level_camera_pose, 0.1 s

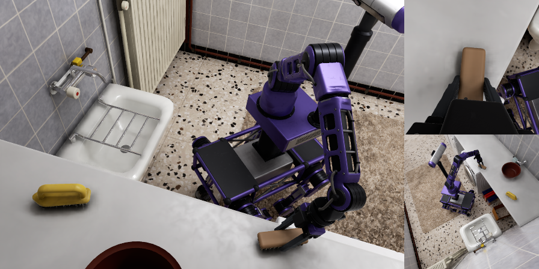R 278 883 360, -41 91 -6, -13 1 99, 44. Camera 1825, 5 77 64, 100 -6 0
R569721340459591494487501599044

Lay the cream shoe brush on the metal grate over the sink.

R569720340459591494487501599033
